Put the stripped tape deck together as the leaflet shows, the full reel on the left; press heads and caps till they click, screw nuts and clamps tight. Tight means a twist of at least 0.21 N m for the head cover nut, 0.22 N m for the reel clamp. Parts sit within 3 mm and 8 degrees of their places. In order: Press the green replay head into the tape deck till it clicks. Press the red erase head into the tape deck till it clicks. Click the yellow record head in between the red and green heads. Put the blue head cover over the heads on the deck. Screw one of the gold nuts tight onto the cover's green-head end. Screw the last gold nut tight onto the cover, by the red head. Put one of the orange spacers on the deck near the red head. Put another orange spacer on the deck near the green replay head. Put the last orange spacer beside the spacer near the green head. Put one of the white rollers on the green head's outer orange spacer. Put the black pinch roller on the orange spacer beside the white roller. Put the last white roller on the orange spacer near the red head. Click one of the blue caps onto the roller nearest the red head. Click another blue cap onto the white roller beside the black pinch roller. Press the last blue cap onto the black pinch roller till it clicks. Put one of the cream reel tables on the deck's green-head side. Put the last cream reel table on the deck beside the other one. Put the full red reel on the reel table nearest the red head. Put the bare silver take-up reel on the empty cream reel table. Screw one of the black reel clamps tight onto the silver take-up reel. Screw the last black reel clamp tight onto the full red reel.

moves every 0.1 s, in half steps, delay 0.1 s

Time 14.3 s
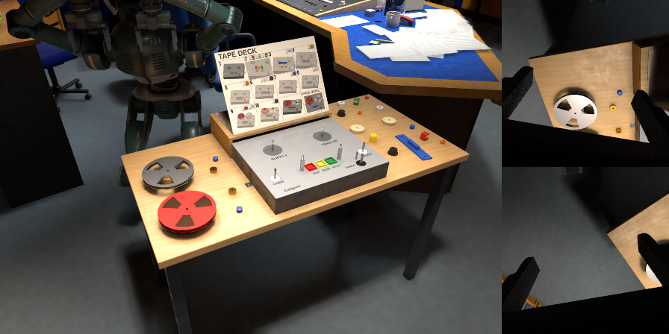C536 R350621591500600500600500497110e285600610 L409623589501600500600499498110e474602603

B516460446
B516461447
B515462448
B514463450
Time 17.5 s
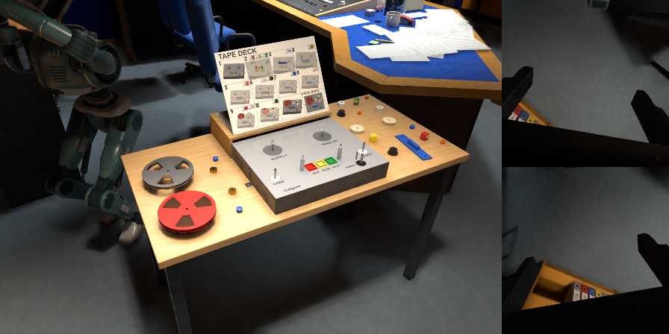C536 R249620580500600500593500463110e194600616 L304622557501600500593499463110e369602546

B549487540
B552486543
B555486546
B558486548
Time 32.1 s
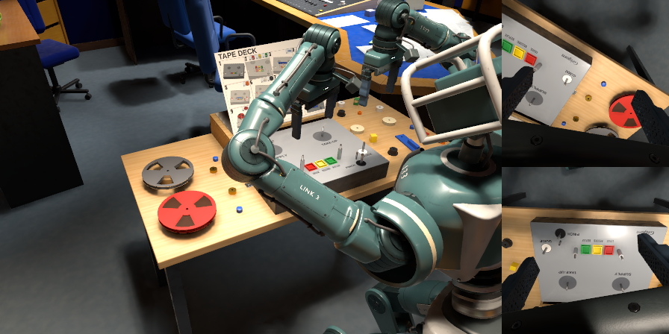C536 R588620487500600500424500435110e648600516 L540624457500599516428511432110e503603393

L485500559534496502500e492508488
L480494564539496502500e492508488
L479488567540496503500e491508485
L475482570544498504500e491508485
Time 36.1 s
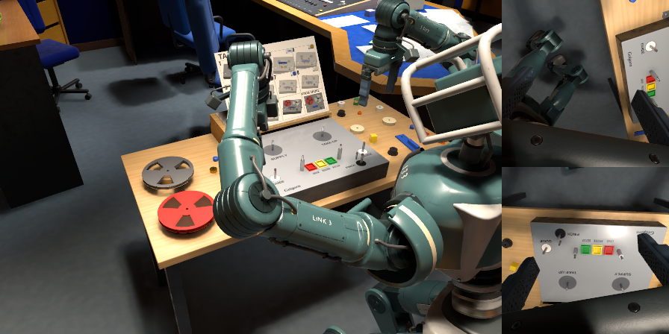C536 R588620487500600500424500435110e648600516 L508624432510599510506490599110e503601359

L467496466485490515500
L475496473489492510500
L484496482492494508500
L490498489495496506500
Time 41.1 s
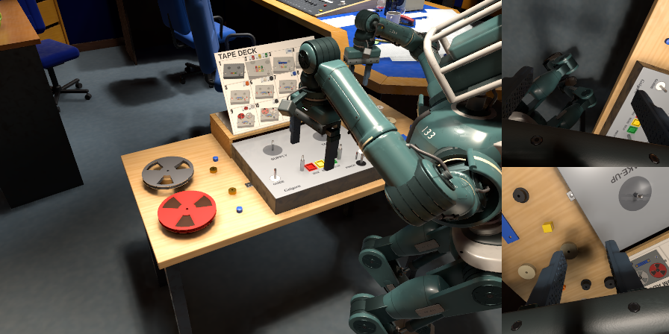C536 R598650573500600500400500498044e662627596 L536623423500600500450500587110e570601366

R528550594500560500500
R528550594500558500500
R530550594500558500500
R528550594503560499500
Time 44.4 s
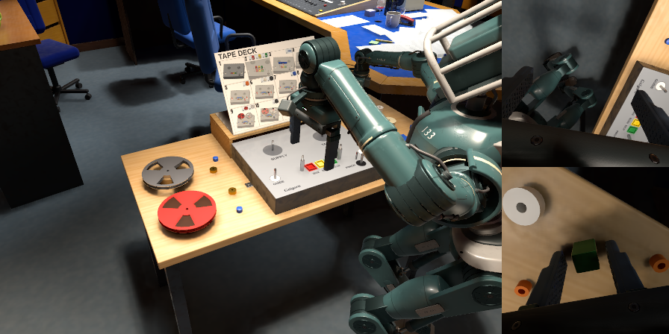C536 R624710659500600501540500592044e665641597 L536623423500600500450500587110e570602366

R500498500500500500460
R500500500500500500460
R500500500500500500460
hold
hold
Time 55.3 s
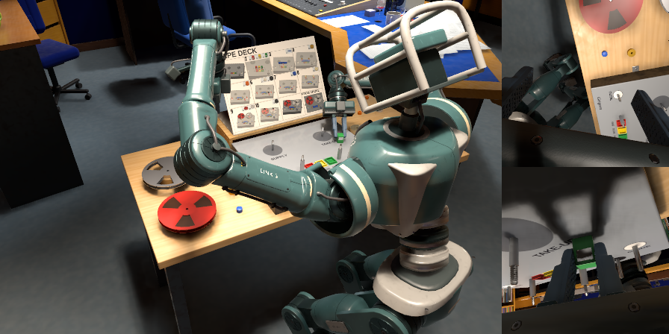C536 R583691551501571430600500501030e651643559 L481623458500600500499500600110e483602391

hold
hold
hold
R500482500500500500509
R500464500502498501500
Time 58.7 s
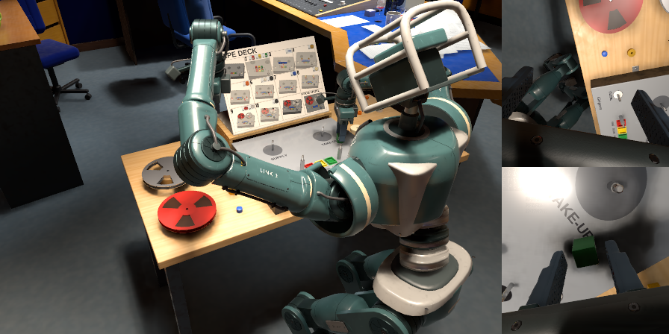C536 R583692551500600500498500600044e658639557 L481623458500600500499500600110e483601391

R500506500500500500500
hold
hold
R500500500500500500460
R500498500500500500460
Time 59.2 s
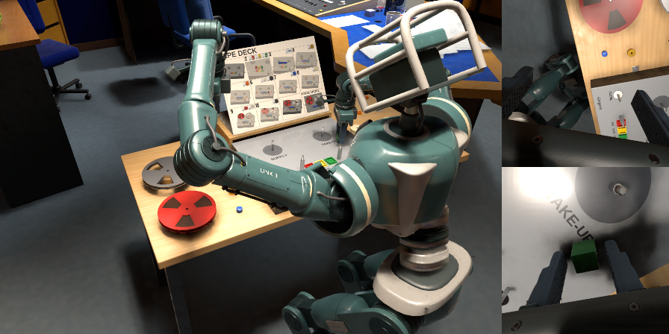C536 R583692551500600500499500600044e658639557 L481623458500600500499500600110e483601391

R500498500500500500460
R500500500500500500465
hold
hold
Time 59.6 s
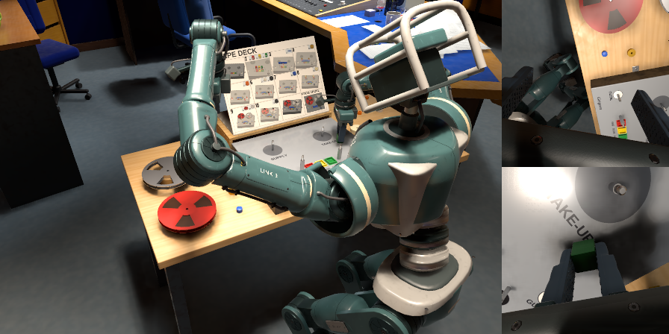C536 R583692551500600500499500600023e658639557 L481623458500600500499500600110e483601391

hold
hold
R497484497
R496466489500498500500
R485450469500488500500
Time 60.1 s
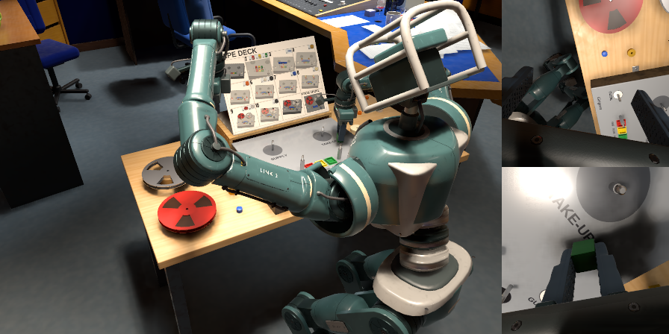C536 R583689550500600500498500600023e658638557 L481623458500600500499500600110e483601391

R476446446500478500500
R468444429500470500500e454466510
R466446419500466500500
R462454413500466500500
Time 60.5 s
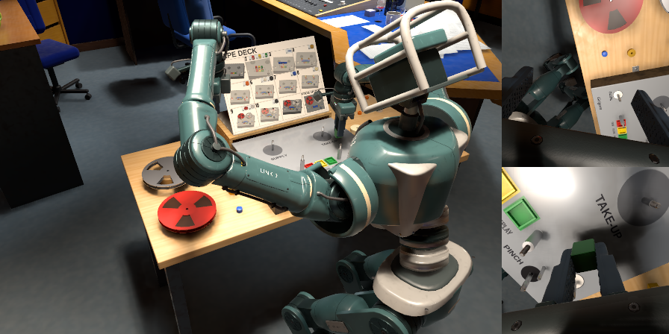C536 R577677536500600501478499598023e648632559 L481623458500600500499500600110e483602391

R462470413498466499500
R470498430498472499500
R479522449499480502500
R490546474499490502500
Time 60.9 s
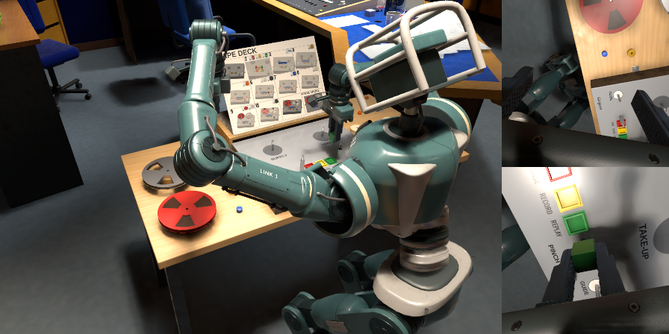C536 R570676521500600501459499591023e634629560 L481623458500600500499500600110e483602391

R496560489
R499558497
R500546500500500500500
R500526500
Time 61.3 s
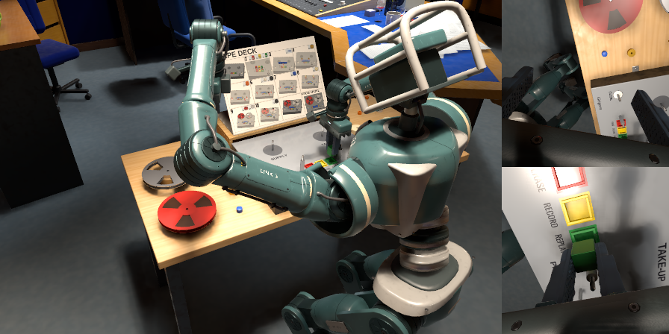C536 R570687519500600500457499590023e633635561 L481623458500600500499500600110e483602391

hold
hold
hold
R501506503
R501514503
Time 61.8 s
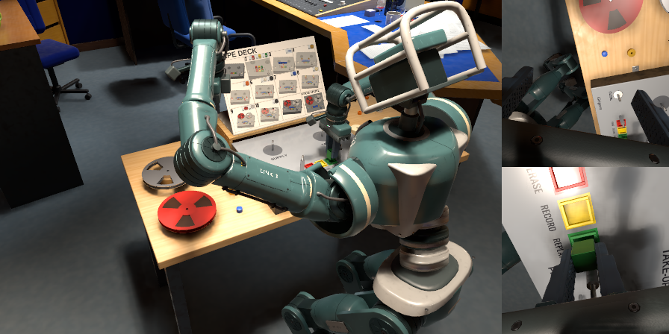C536 R570689520500600501457499590023e633636561 L481623458500600500499500600110e483602391

R502516501
R500514500
hold
hold
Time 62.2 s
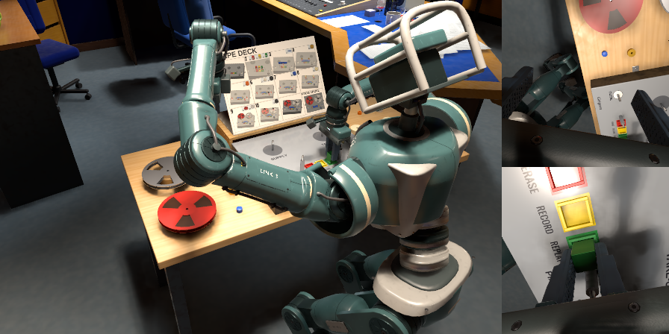C536 R570692520500600500457499590023e633637561 L481623458500600500499500600110e483602391

hold
R500506500e500496500
R500512500
hold
R501508503
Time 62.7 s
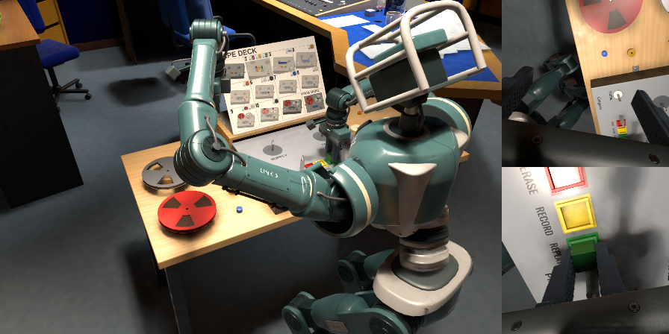C536 R570692520500600500457499590023e633637561 L481623458500600500499500600110e483601391

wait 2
R499502502
R499498502
R499496502
hold
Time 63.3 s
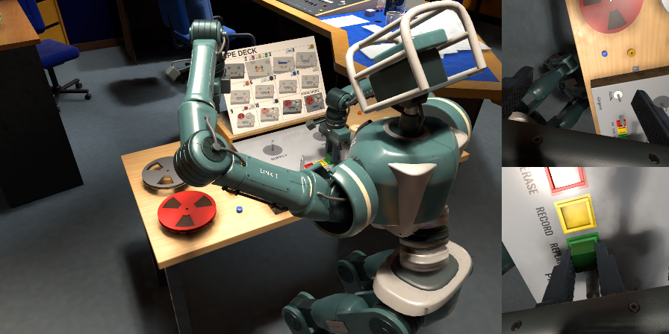C536 R570692520500600500457500590023e633637561 L481623458500600500499500600110e483602391

hold
R499498502
R500500500
hold
hold
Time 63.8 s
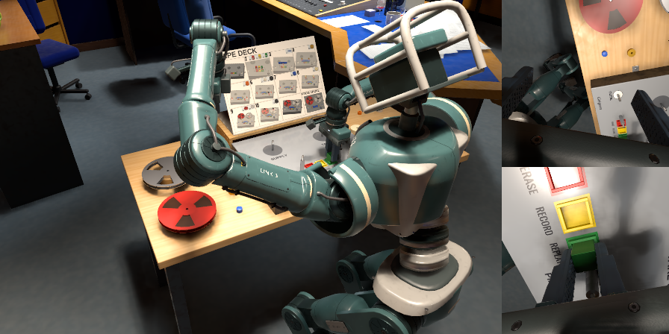C536 R570692520500600501457499590023e633637561 L481623458500600500499500600110e483601391

R500498500
R500494500
R500498500
R500506500
R500512500
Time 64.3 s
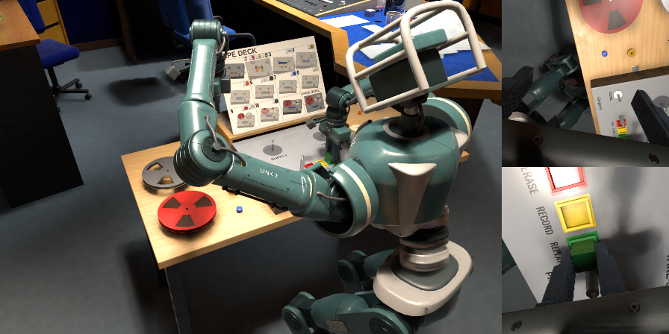C536 R570692520500600501457499590023e633637561 L481623458500600500499500600110e483601391

R500512500
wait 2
R499504502
R499498502
R499496502
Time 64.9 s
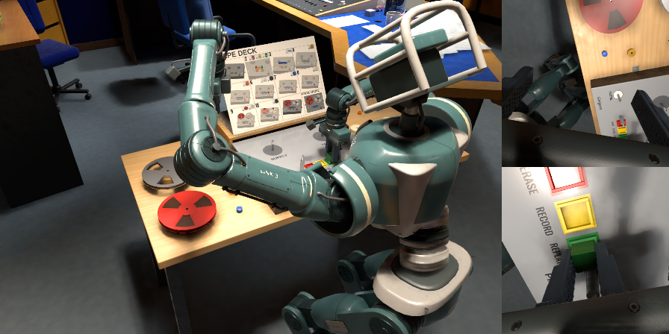C536 R570692520500600500457500590023e633637561 L481623458500600500499500600110e483602391

hold
hold
R499498502
R500500500
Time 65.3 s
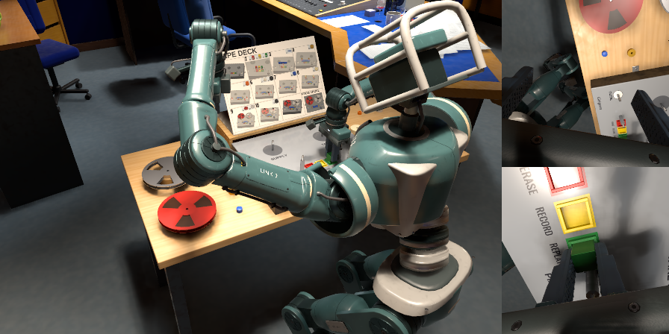C536 R570692520500600500457500590023e633637561 L481623458500600500499500600110e483601391

R500504500
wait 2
R500498500
R500494500
R500498500
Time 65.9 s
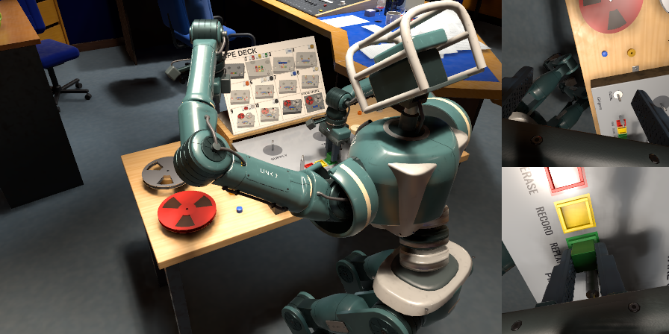C536 R570691520500600500457499590023e633636561 L481623458500600500499500600110e483602391

R500508500
R500514500
R500514500
R499514502
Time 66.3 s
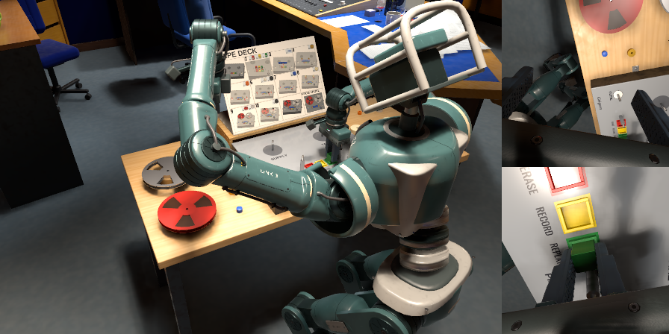C536 R570692520500600501457499590023e633637561 L481622458500600500499500600110e483601391

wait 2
R499506502
R499498502
R499496502
hold
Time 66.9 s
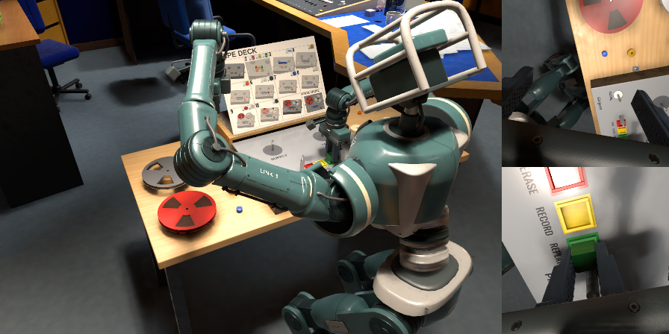C536 R570692520500600500457500590023e633637561 L481623458500600500499500600110e483602391

hold
hold
R500496500
hold
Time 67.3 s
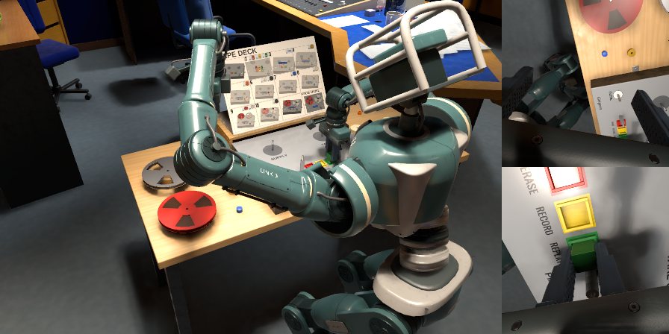C536 R570692520500600500457500590023e633637561 L481623458500600500499500600110e483601391

R500502500
R500510500
R500514500
R500514500
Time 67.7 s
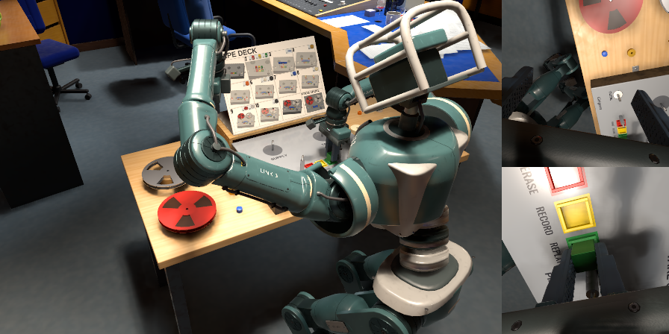C536 R570692520500600500457500590023e633637561 L481623458500600500499500600110e483601391

R499514502
hold
hold
R499506502
R499498502
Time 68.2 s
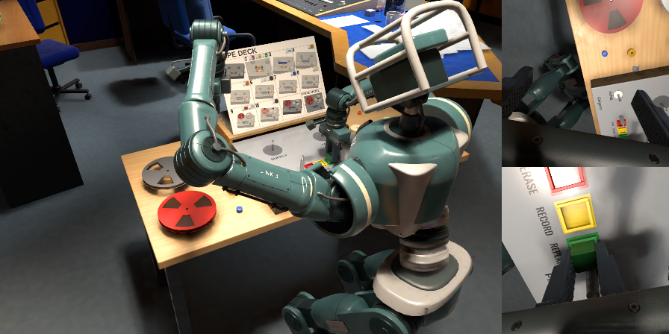C536 R570692520500600500457500590023e633637561 L481623458500600500499500600110e483602391

R499496502
hold
hold
hold
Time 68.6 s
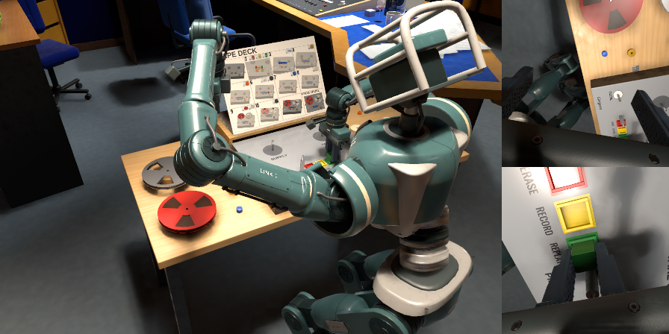C536 R570692520500600500457500590023e633637561 L481623458500600500499500600110e483601391

R500494500
R500488500
R500490500
R500496500
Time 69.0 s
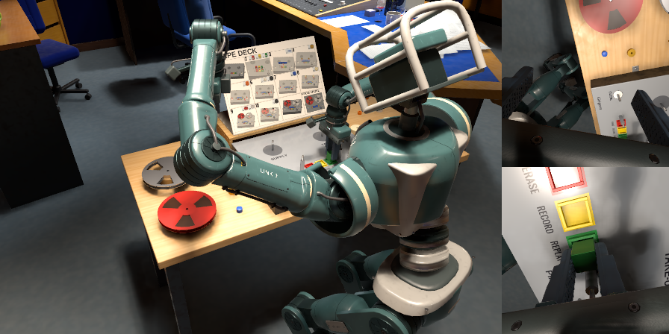C536 R570690520500600501457499590023e633636561 L481623458500600500499500600110e483601391

hold
hold
R501506498
R501512498
R501516498
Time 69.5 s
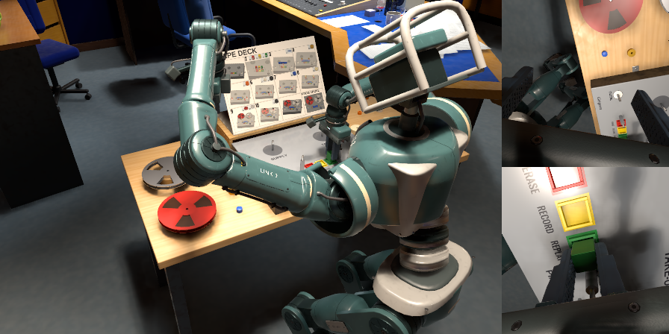C536 R570691520500600501457499590023e633637561 L481623458500600500499500600110e483601391

R500516500
R500510500
hold
hold
R500506500
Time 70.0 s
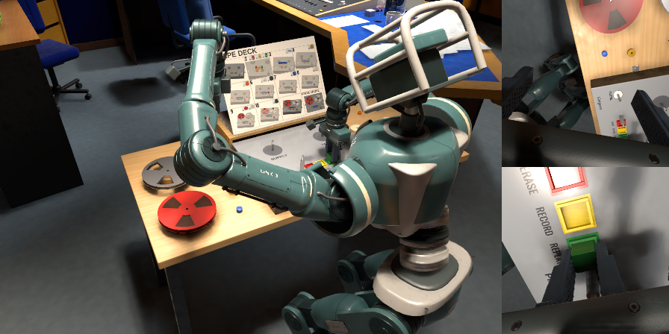C536 R570692520500600501457499590023e633637561 L481623458500600500499500600110e483601391

R500504500
R500502500
R500500500
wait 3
R500498500e500494500
Re502494501
hold
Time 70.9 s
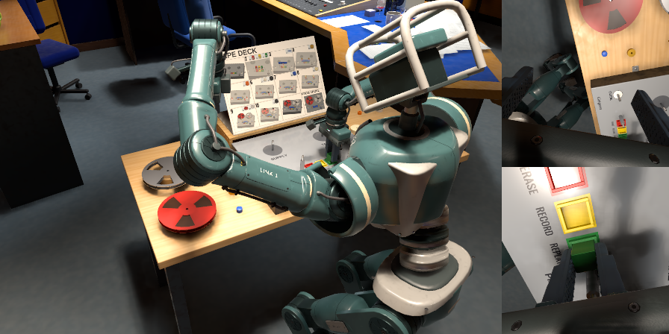C536 R570692520500600500457499590023e633637561 L481622458500600500499500600110e483601391

hold
hold
R500500500
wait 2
R500502500500500500515
R500502500500500500513
hold
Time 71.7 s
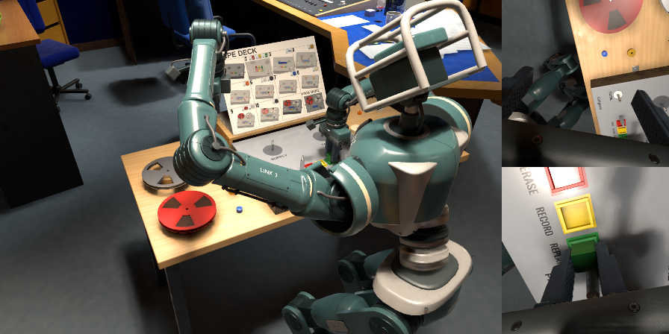C536 R570692520500600500457499590033e633637561 L481623458500600500499500600110e482601391

hold
hold
hold
R500482500500500500508
R502462501
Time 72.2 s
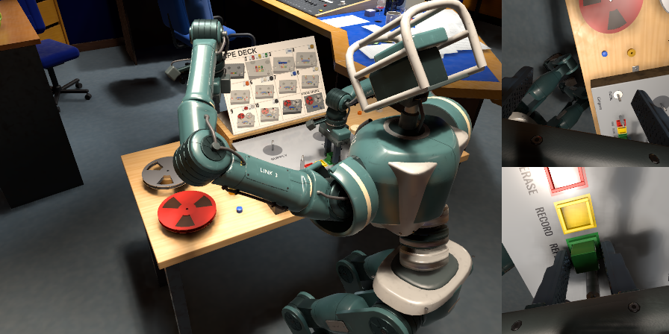C536 R570691520500600500457500590041e633636561 L481623458500600500499500600110e482601391

R512448508
R529448518
R558462532
R580480547
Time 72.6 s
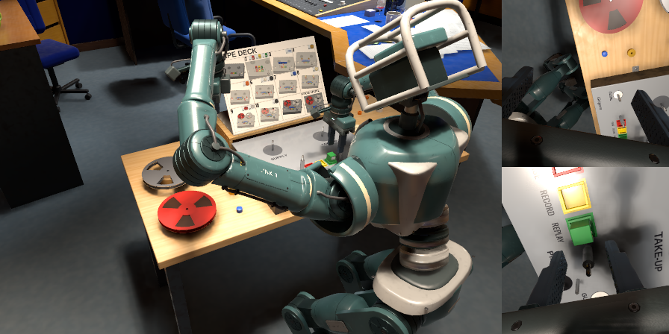C536 R576681523500600501457499590044e642633560 L481623458500600500499500600110e482601391

R592494554
R596502556
R596508556
R597510557501502498500
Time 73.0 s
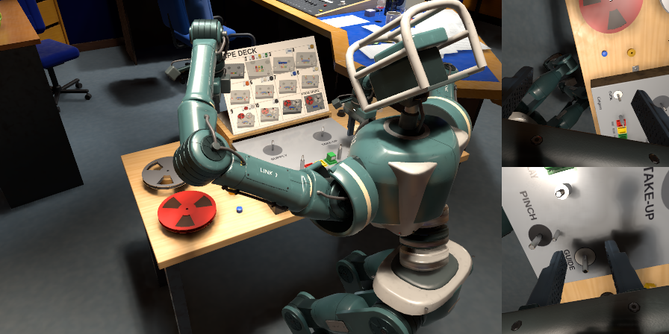C536 R596681535499600500457499590044e669637552 L481623458500600500499500600110e482601391

R597512557
R596516556
R596518556e583520421
R596518556e570520422
